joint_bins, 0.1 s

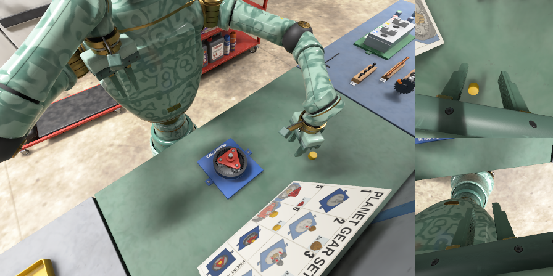R joints 106 32 -54 138 -108 141 50, 242 -136 324, 0 0 -100, 19 -98 0, 27. L joints 85 38 -80 79 117 -111 -39, 559 251 98, -1 0 -100, -91 41 1, 48. Torso joints 339. Base. Camera 703 -162 690, -48 27 -84, 54 84 -4

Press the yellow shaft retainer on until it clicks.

128 128 128 128 128 128 128 63 126 128 132 113 125 129 112 112 128 128 128 128
